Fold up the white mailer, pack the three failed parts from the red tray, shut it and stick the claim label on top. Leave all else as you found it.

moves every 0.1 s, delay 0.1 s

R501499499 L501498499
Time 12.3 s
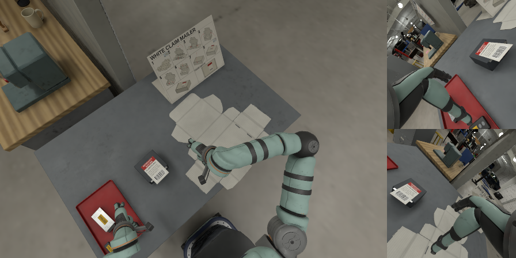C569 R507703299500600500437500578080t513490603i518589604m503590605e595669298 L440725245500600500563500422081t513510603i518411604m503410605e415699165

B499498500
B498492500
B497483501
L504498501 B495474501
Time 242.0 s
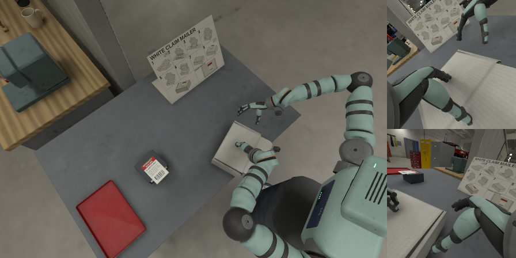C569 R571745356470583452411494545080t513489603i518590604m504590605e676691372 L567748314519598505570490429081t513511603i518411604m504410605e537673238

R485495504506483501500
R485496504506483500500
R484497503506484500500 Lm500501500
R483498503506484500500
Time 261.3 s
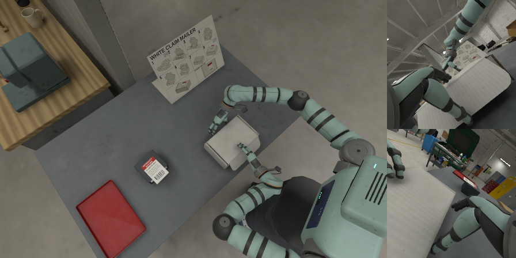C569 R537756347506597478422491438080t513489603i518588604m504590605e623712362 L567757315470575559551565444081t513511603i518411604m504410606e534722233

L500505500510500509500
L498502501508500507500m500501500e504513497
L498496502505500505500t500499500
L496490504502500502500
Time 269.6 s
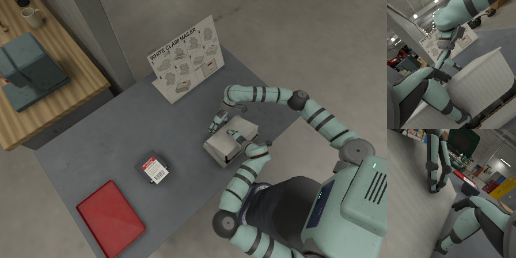C569 R537756348506597478422491438080t514493602i518589604m504590605e622712362 L556744328504598522566514427081t513509603i517412605m503410605e532698237

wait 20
L499500500498500498500
L498501501495500496500
L498502501495500495500m500500501
L498503500495500495500t499496501
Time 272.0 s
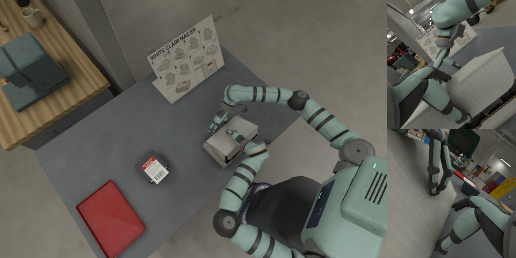C569 R537756348506597478422491438080t513493602i518589604m504590605e622712362 L556745328508598517567508426081t513509603i517412604m504409604e532697237

L500505498t499496500
L501507497499500499500i501500500m500503501
L502508496500500500500t499496501m499504502
L503509496501500501500m499506502
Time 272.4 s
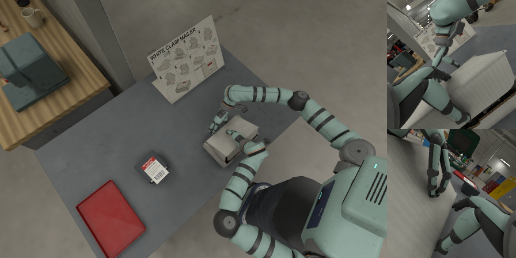C569 R537756347506597478422491438080t513493602i517589604m504590605e622712362 L556746328509598516567506426081t513508603i518410604m504406604e532697238

L503507496m499507502
L502505496500500500500t501496501
Lm499508502
Lm499509502
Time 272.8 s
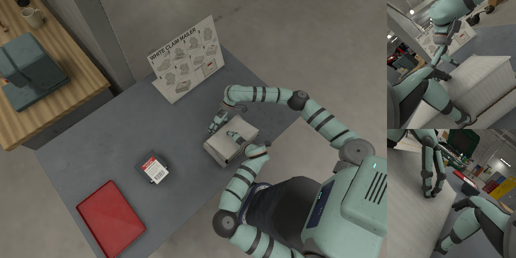C569 R537756348506597478422491438080t514493602i518589604m504590605e622712362 L557748327506598519567510426081t512509603i518411604m504406605e532699237

Lm498510502
Li499500500
Lm498511502
Lm498512502
Lm498513502
Lt501496501
Lm498514502
Lm498515502
hold
Lt502496501m499516502
hold
Lm499517502
hold
Lm498518502
hold
L502500495498500497500m498519502
L502495488496500496500
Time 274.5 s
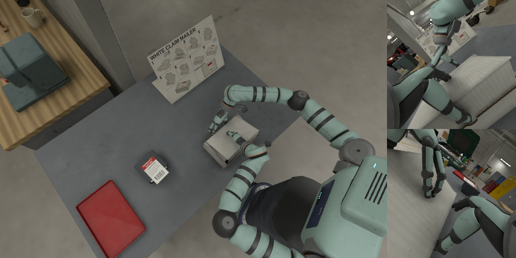C569 R537756347506597478422491438080t514493602i518589604m504590605e622712362 L557748327506598519566510426081t513509603i517411604m504408605e532699237

L504490481494500494500m499519501
Rt499498501 L509485480490500491500t499500500m500510500
Rt499499501 L515482481487500489500t499504500m501500500
Rt499501501 L516485482486499488500m501488500
